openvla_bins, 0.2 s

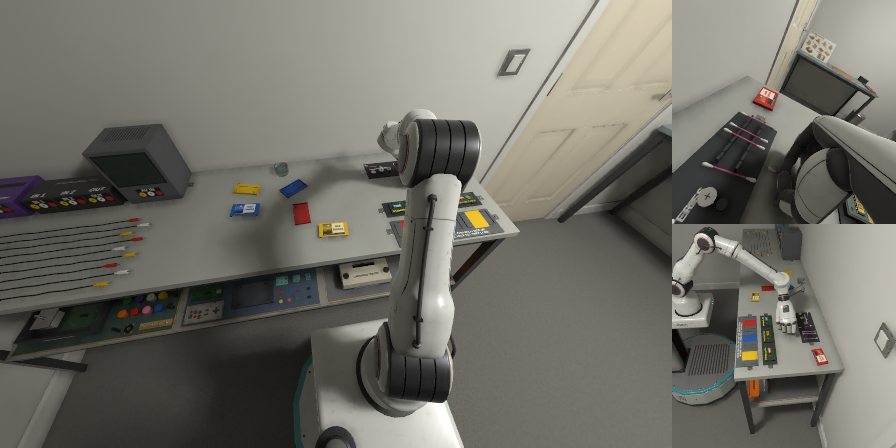R 315 -180 965, 1 50 87, 99 -11 5, 0, tips 24 59 154, 27 75 156, 9 62 95, -14 59 84, -31 58 76. Base. Camera 636, 0 -63 -78

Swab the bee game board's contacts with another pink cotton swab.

128 127 127 128 128 128 0 128 126 129 128 129 129 128 128 128 128 128 129 128 128 128 128 128 128
